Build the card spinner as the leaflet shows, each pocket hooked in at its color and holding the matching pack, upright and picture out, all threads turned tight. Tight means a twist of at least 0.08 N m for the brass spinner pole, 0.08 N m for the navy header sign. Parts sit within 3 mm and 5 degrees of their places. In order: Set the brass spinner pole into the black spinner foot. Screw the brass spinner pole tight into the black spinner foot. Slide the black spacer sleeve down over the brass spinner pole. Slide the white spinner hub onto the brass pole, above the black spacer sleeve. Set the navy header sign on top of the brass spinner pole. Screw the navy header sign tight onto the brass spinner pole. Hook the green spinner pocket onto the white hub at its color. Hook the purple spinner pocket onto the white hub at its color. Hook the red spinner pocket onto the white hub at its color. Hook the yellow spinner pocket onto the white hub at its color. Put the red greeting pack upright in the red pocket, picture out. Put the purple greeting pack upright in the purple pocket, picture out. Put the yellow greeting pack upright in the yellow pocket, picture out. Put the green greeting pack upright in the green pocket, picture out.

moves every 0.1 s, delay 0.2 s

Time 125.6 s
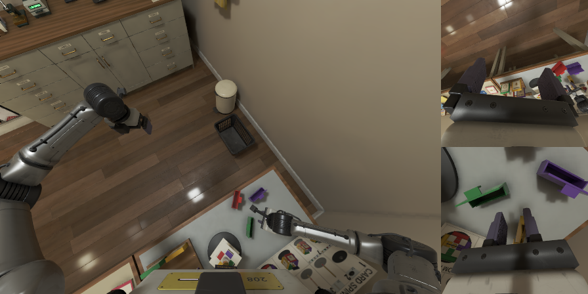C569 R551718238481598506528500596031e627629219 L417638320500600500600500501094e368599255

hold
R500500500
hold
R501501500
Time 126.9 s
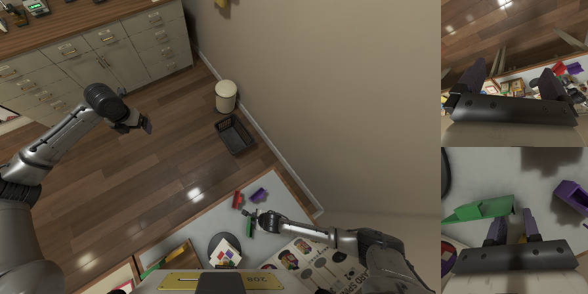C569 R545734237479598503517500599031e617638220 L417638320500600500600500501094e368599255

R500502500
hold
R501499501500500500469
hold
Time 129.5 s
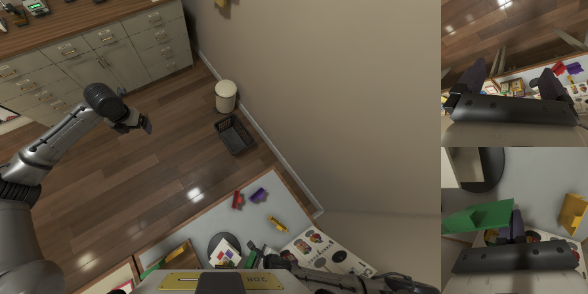C569 R542710200483598511551500586002e625630193 L417638320500600500600500501094e368599255

R479504485500506501500
R483505496499504501500
R489504503
R493502504
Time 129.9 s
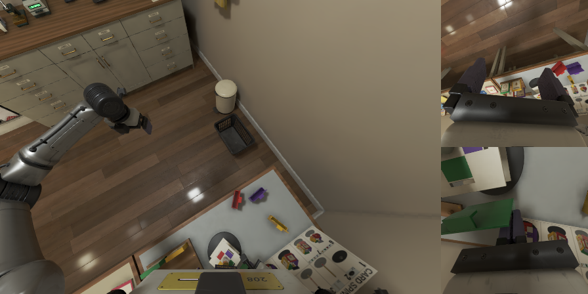C569 R533711190484598513561500579002e617634181 L417638320500600500600500501094e368599255

R497501503
hold
hold
R500499500
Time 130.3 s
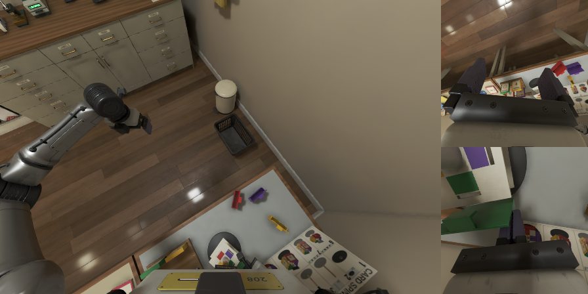C569 R531711191484598512562501578002e614636181 L417638320500600500600500501094e368599255

R499500500500500499500
R497502502499500497500
R495505503497500495500
R494505504495500495500
R494504504496500496500
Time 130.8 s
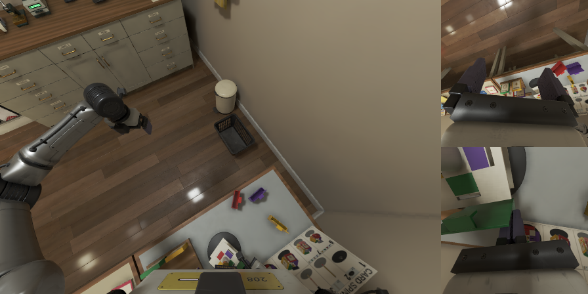C569 R530712191485598512562500578002e613637181 L417638320500600500600500501094e368599255

R497503504498500497500
R498504502499500499500
R500506501
R500508500
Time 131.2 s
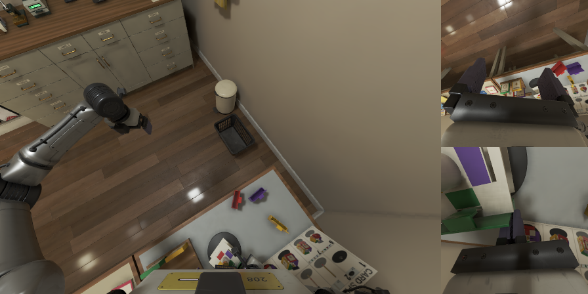C569 R528714193491599507562500578002e609641182 L417638320500600500600500501094e368599255

R500509500
R500509500501500501500e499502504
R499508501503500503500
R499506502504500505500
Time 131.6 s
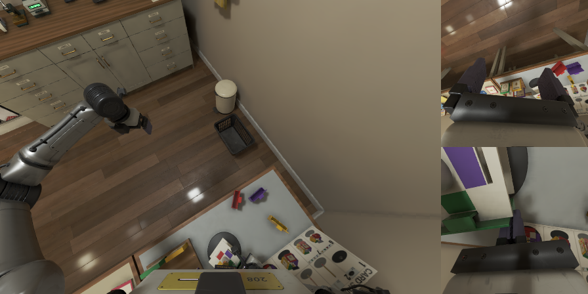C569 R528717193491599507562500578002e608641182 L417638320500600500600500501094e368599255

R499503501503500504500
hold
hold
hold
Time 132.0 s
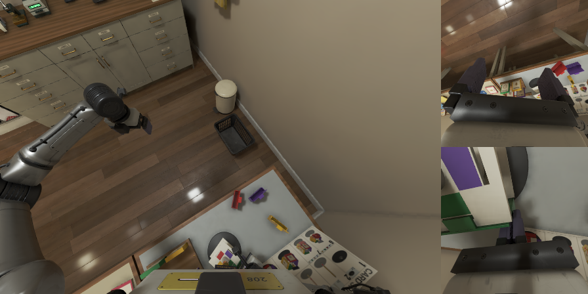C569 R528719193486598511562500578002e609641183 L417638320500600500600500501094e368599255

R500500499500500500514
hold
hold
hold
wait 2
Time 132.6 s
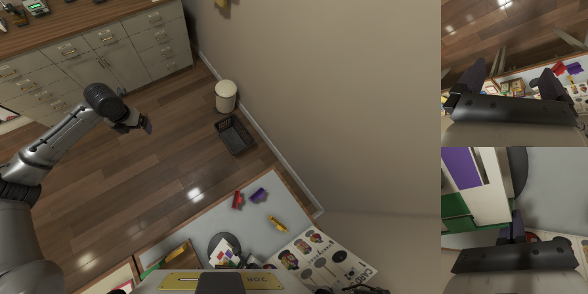C569 R528719193486598511562500579004e609641183 L417638320500600500600500501094e368599255

hold
hold
R502497499
R503492497
R506484495
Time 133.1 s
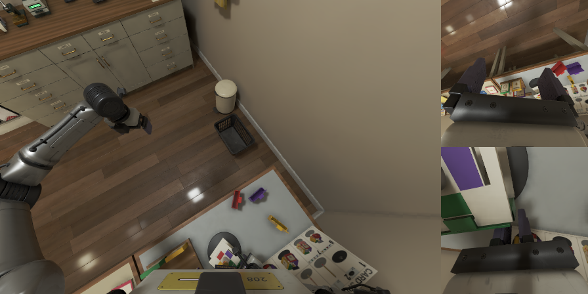C569 R528719193486598511562500579016e609641183 L417638320500600500600500501094e368599255

R508477495
R510471500500495500500
R510469508500488500514
R510474523500476500500
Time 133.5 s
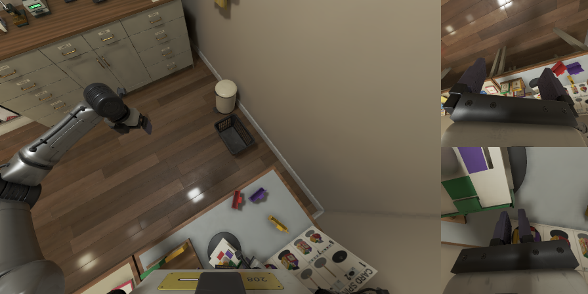C569 R530712191486598511562500579016e612638181 L417638320500600500600500501094e368599255

R510482535500466500500
R512494547500457501500e518496563
R514503553500451501500e515494572
R516509557500448501500
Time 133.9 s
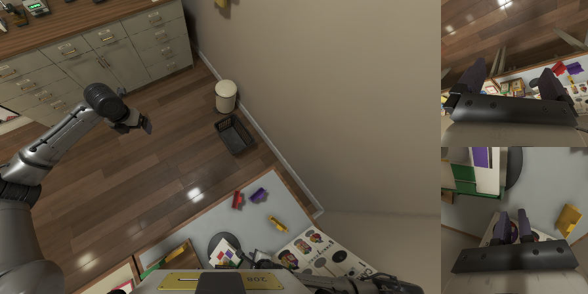C569 R534702201483598505528500596021e620635192 L417638320500600500600500501094e368599255

R516512556500447500500
R516513555500447500500
R516513556499447500500
R517512557499447500500
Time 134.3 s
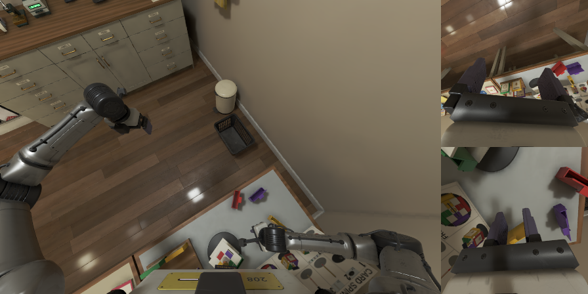C569 R541706224483598492456500590030e625631221 L417638320500600500600500501094e368599255

R517512557499447501500
R517513556499447501500
R517513557499447500500
R517513557500447500500
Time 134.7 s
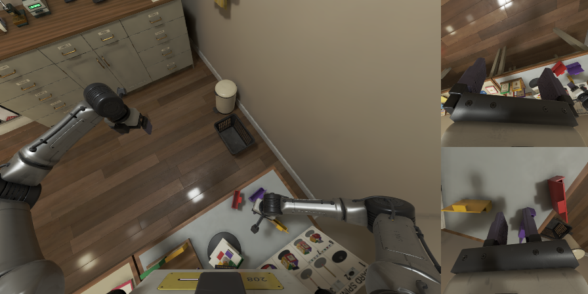C569 R548711248493598481406500535030e621625245 L417638320500600500600500501094e368599255

R517513555500449500500
R515512547500456500500
R511511538500465500500
R507510525500477500500
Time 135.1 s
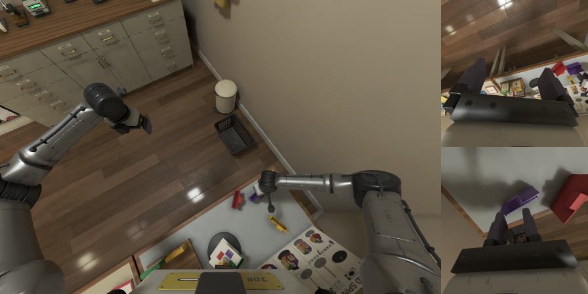C569 R555717271508598481407500463030e613620263 L417638320500600500600500501094e368599255

R504507513500487500500
R502504505500494500500
R500501501
hold
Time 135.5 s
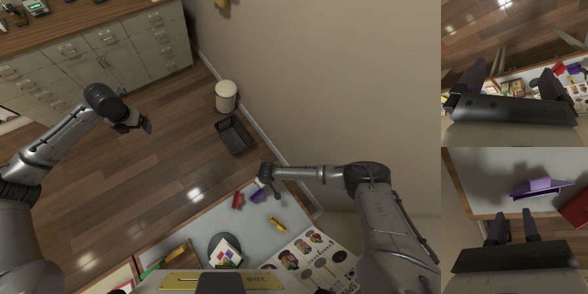C569 R557720280513598484422500438030e607618269 L417638320500600500600500501094e368599255

hold
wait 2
R501505499
R502511498
R502519496
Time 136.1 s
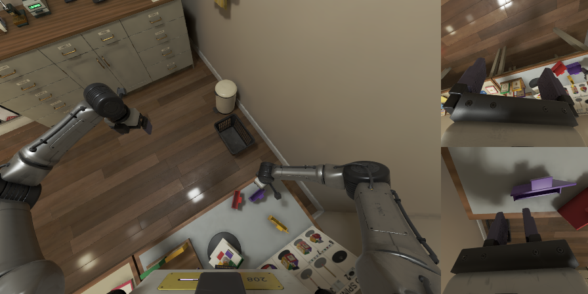C569 R557721280513598484422500437030e607618269 L417638320500600500600500501094e368599255

R502525495
R503528494
R503526495
R503520497
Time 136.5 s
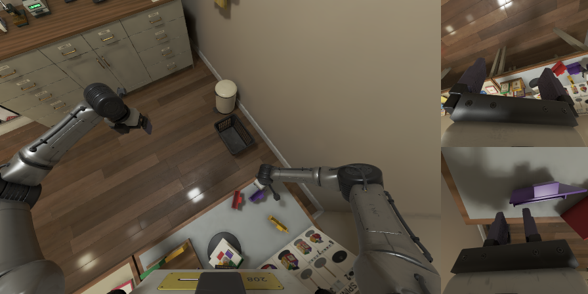C569 R558728279513598484422500437030e604622268 L417638320500600500600500501094e368599255

R502513498
R501506499
hold
hold
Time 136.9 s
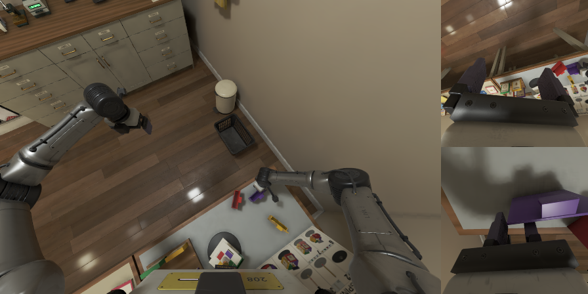C569 R559736277513598484422500437030e600627266 L417638320500600500600500501094e368599255

R500500500500500500470
hold
hold
hold
hold
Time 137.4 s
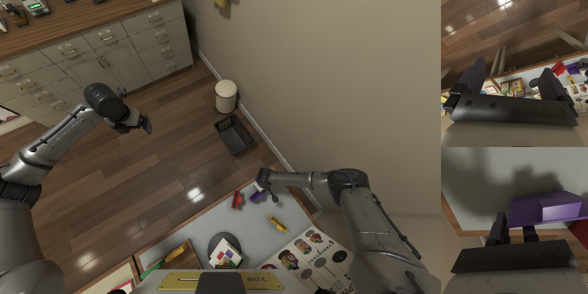C569 R559737277513598484422500437021e600628266 L417638320500600500600500501094e368599255

hold
hold
hold
R501496500
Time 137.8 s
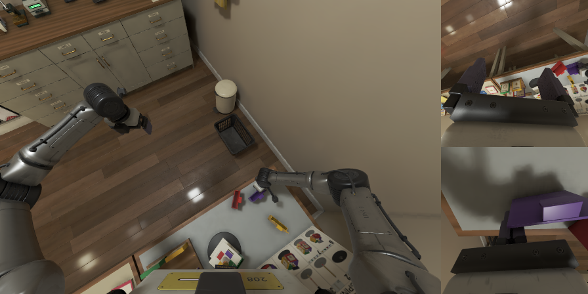C569 R559737277513598484422500437002e600628266 L417638320500600500600500501094e368599255

R500490500
R499480498500502500500
R497471493500504500500
R495460486500508500500
R492454479499512500500
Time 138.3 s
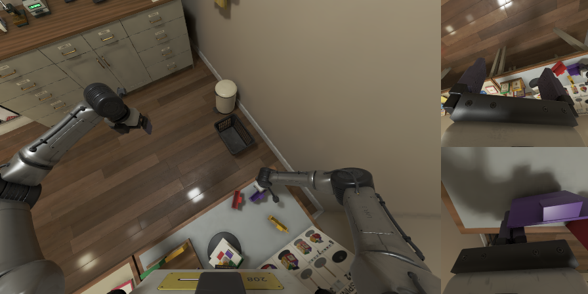C569 R559733277513598484422500438002e603625266 L417638320500600500600500501094e368599255

R487456470499518500500e523484494
R483463461499523500500
R479476451500528500500
R477488444500531500500
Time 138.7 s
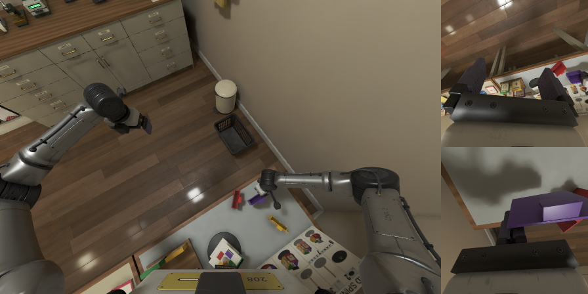C569 R556715269510598482412500452002e613618264 L417638320500600500600500501094e368599255

R475496440499534500500
R474500439499535500500
R474502438500536500500
R474503438500536500500
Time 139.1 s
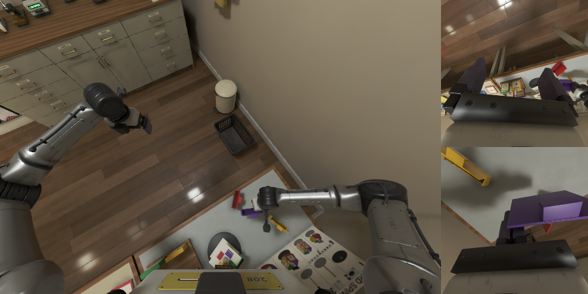C569 R547708247502598479400500493002e617623255 L417638320500600500600500501094e368599255

R475504441500534501500
R476505448500530501500
R479505458500522500500
R483504468500514500500
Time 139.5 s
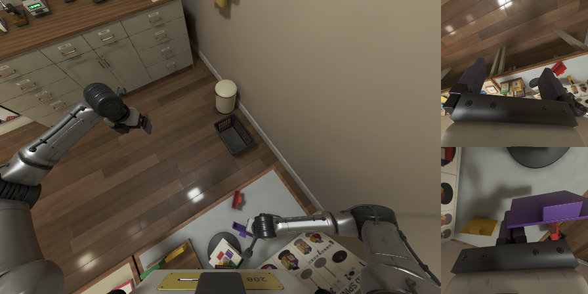C569 R537710222492598481409500542002e616634237 L417638320500600500600500501094e368599255

R488502480500507500500
R493501489
R497500496
hold
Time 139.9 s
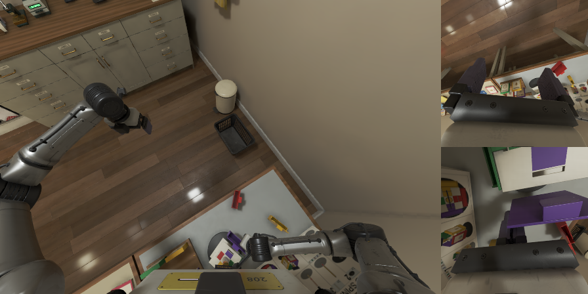C569 R529711207487598484421500562002e612641225 L417638320500600500600500501094e368599255

hold
hold
R498503497502500498500
R495505494505500496500
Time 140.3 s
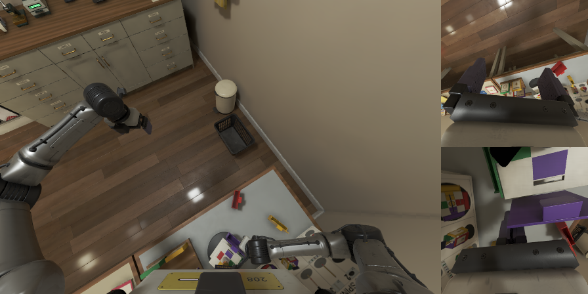C569 R528711206487598484421500562002e612642224 L417638320500600500600500501094e368599255

R493505492506500496500
R495504495505500497500
R498503497503500498500
R499504499
